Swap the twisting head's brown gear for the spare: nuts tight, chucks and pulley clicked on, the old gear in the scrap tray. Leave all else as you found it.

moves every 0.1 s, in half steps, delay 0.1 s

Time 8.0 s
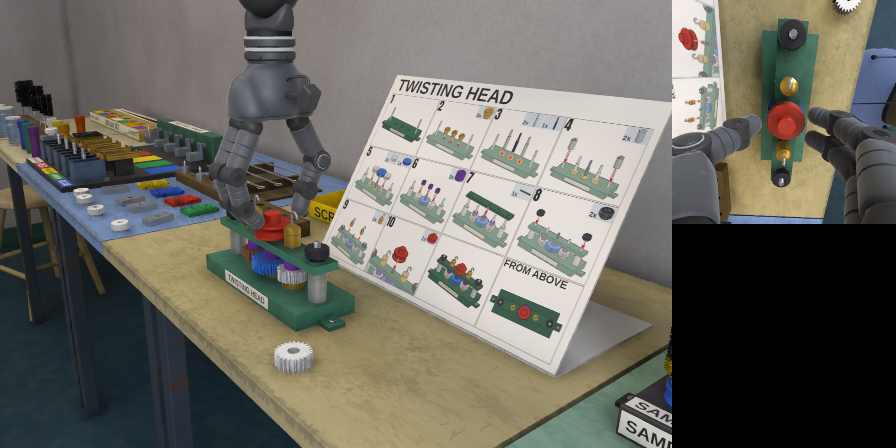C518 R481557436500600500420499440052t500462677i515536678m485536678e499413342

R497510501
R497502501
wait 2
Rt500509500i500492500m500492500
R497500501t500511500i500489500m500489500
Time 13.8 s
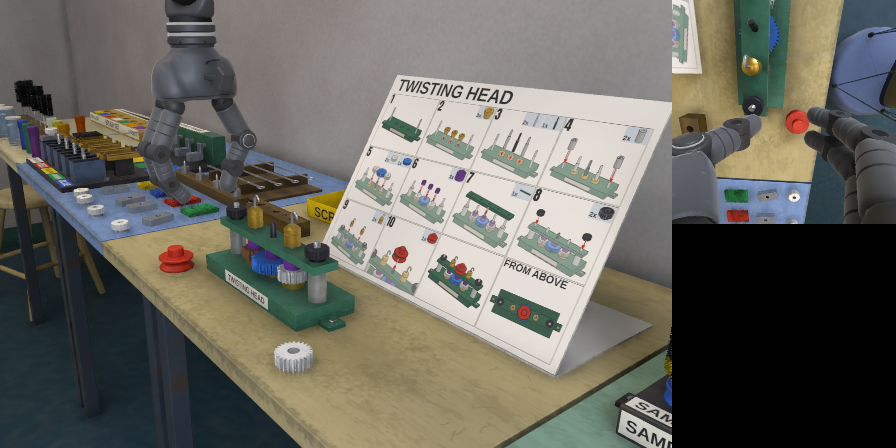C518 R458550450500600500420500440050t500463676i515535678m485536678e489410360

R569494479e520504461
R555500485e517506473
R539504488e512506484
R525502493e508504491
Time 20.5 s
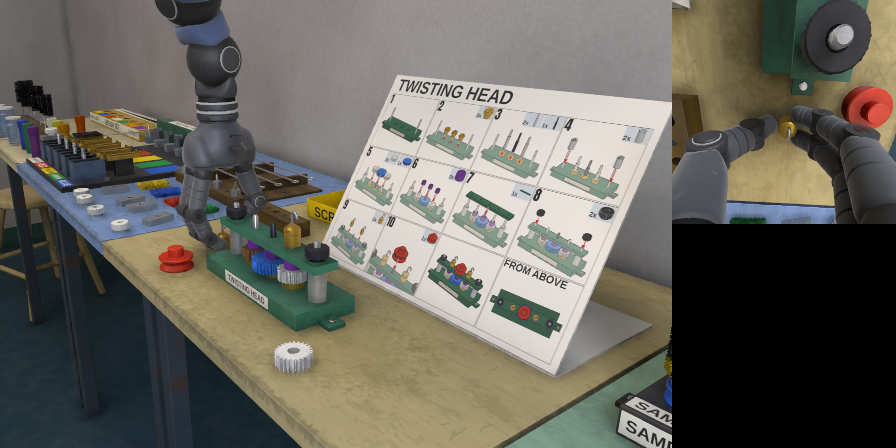C518 R458578474500600500420500440017t500479677i515518678m485520678e490430387

Rt500498500i500504501m500502500
R498494499
R498490499
R497476501
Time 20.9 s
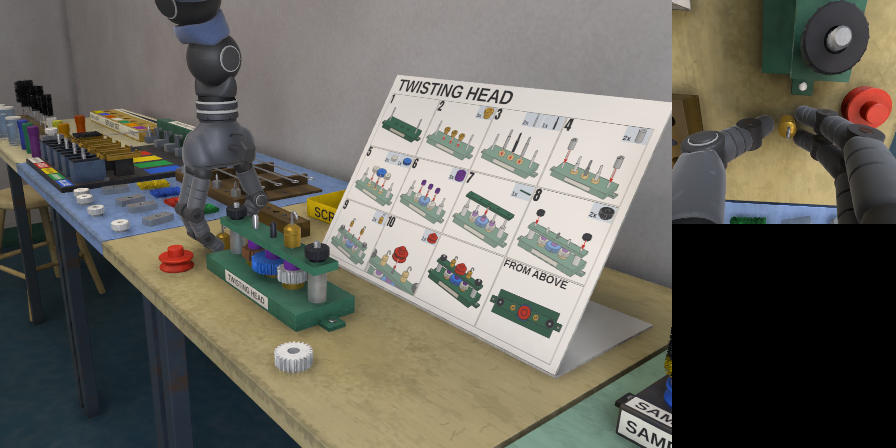C518 R458578473500600500420500440023t500477677i515522678m485522678e490430387

R497460501e488476489
R500440496
R504426489
R516416472
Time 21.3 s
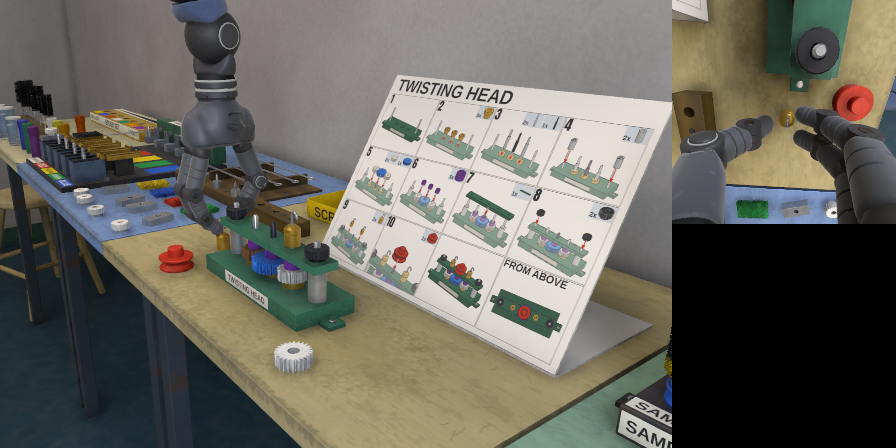C518 R458568473500600500420500440023t500477677i515522678m485522678e488425384

R527414456e500448431
R539418439e505448418
R544428431e509454411
R549438422
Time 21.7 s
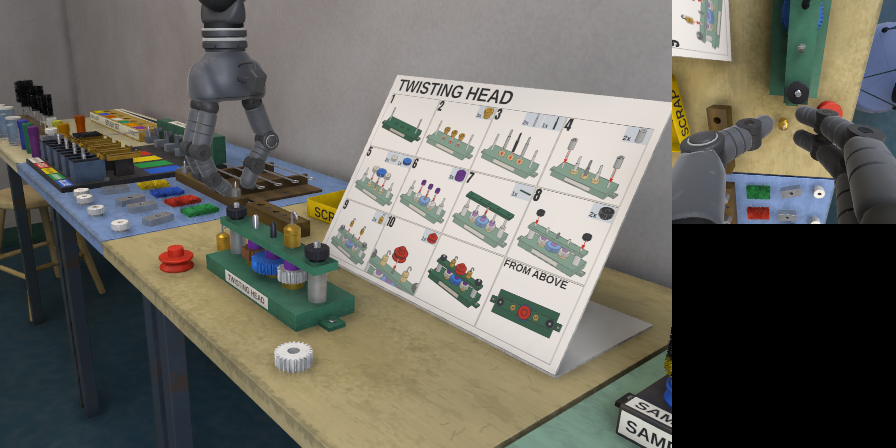C518 R465551463500600501420501440023t500477677i515522678m485522678e488414369

R552448417
R554460413
R555472411e515482408
R554490413e516492415
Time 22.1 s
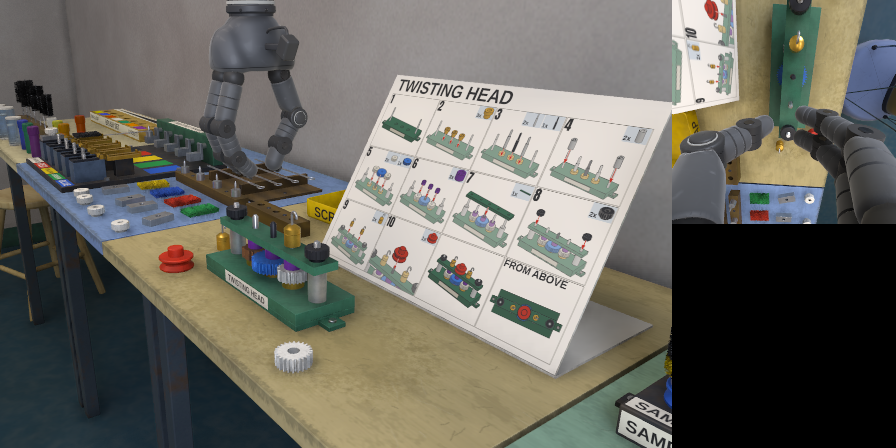C518 R476542445500600501420501440023t500477677i515522678m485522678e492407347

R551510418e522504425
R542538434e530522450
R531558453e533530478
R514566476e532536504
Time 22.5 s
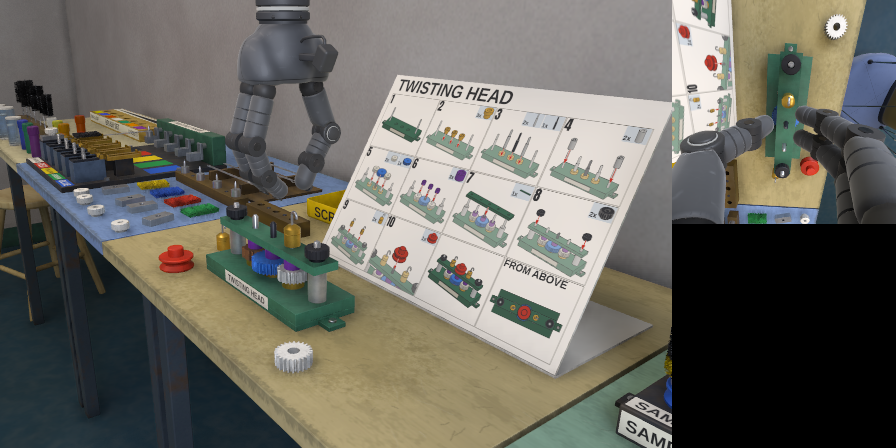C518 R486546429500600501420500440023t500477677i515522678m485522678e496407331

R503558490498500499500e525532517
R497544498
R497528501
R497512501
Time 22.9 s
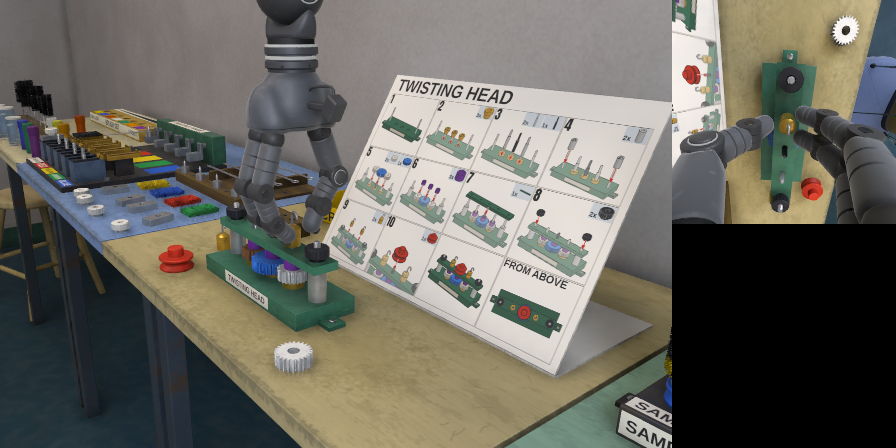C518 R488558427500600500420500440023t500477677i515522678m485522678e501413333

hold
R497498501
hold
Rt500505500i500495500m500496500
Rt500506500i500494500m500495500
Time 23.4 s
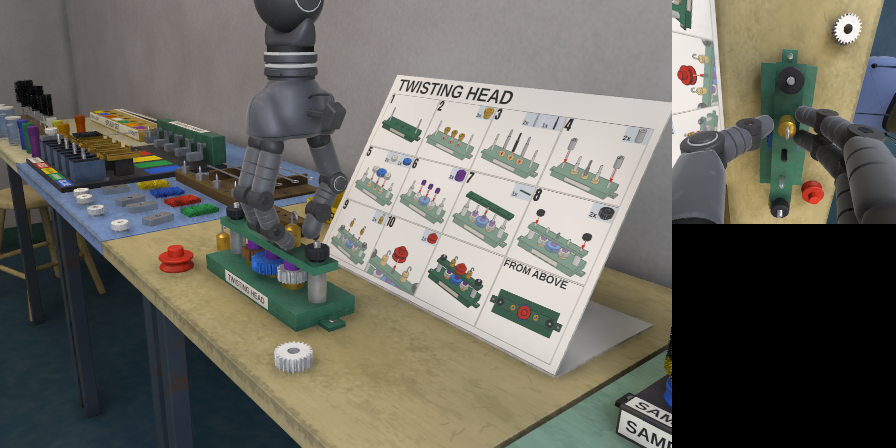C518 R488559427500600500420500440023t500477677i515522678m485522678e502415333

Rt500506500m500495500
Rt500506500i500494500m500495500
Rt500506500i500494500m500495500
Rt500500499i500494500m500499500
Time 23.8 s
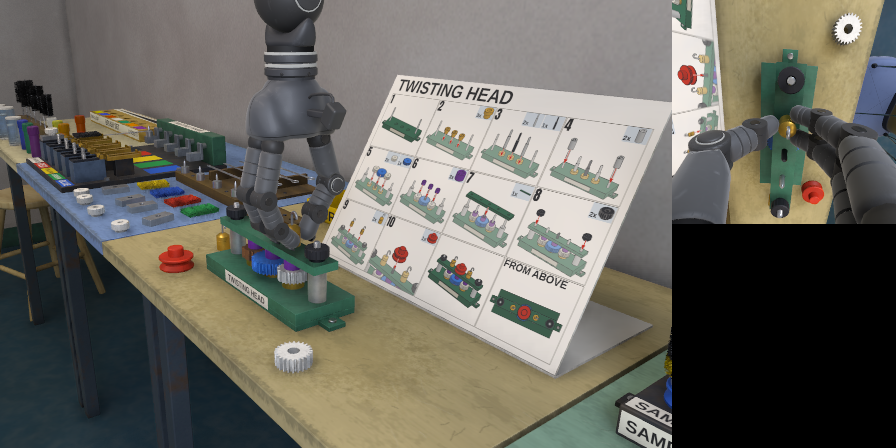C518 R488559427500600500420500440011t500483677i515515679m485518679e502415334

Rt500504498i500497499m500497499
Rt500511495i500493496m500492496
Rt500517493i500490495m500488495
Rt500513495i500492497m500491497
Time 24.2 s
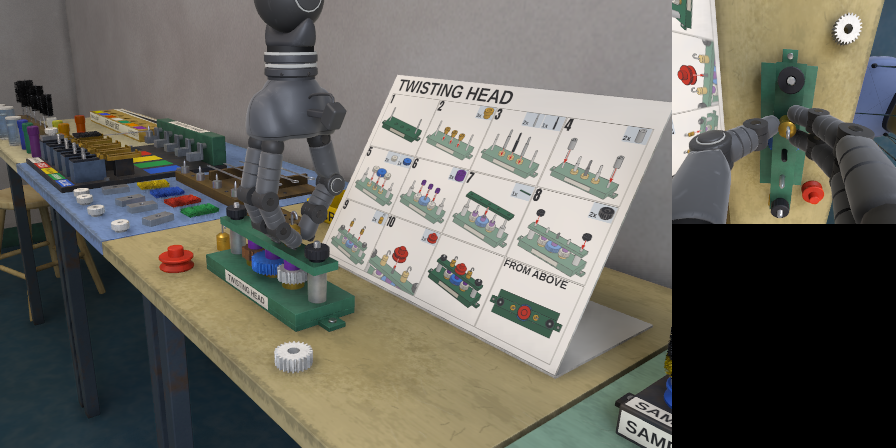C518 R488559427500600500420500440008t500484677i515513678m485516678e502415333

Ri500493497m500490497
R497492501i500492497
R497488501t500512495m500489496
R499486502
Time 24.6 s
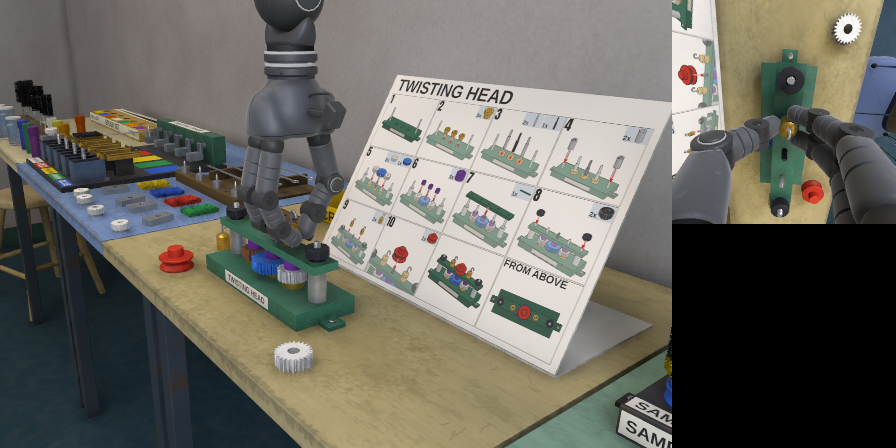C518 R488559427500600500420500440007t500485676i515513678m485517678e502414333

R497484501t500514494i500491496m500488495
R497484501t500515494i500489496m500487495
hold
Rt500515493
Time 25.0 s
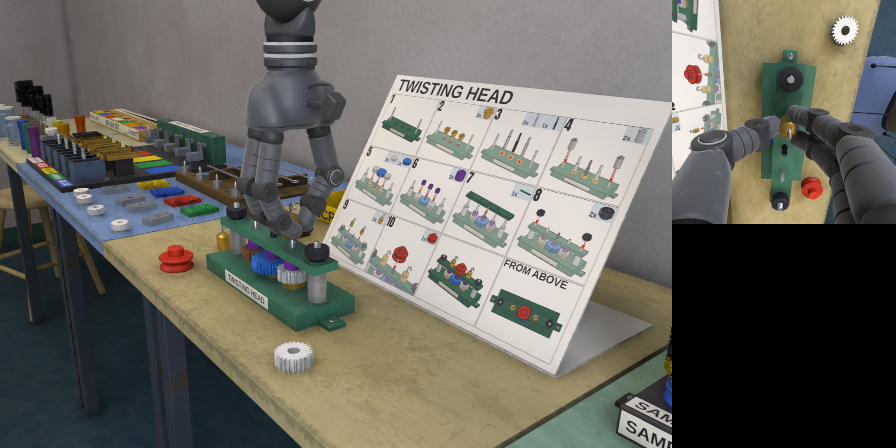C518 R488557427500600500420500440006t500486676i515512678m485516678e501413332

Rt500515493i500489495m500486494
R497496501t500514494i500491496m500488495
R497482501t500511496i500493497m500490497
R499466497t500509497i500495498m500492497
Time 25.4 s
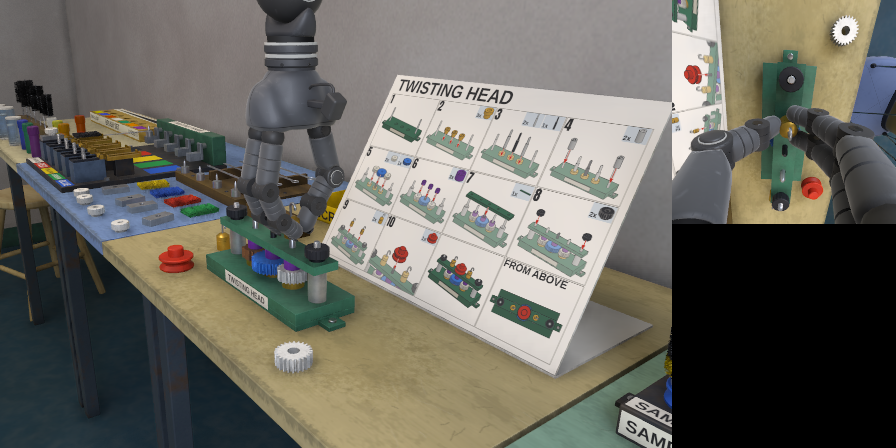C518 R488556427500600500420500440006t500486676i515512678m485517678e501413332

R512460484t500507497i500495498m500493497e490482469
R526466466t500506497i500496498e493486452
R539482446i500497499m500494498e504496440
R551500434t500506498e529526424
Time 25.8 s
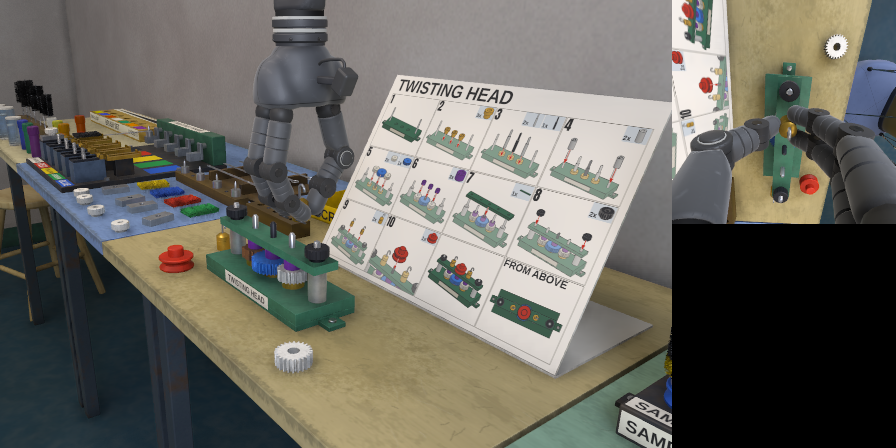C518 R492550422500600500420500440007t500485677i515513678m485517678e499410326

R555520430t500505498m500495498e549552422
R554542432499500502500i500497499e558576425
R548560440e560584439
R537572450i500498499e550578460
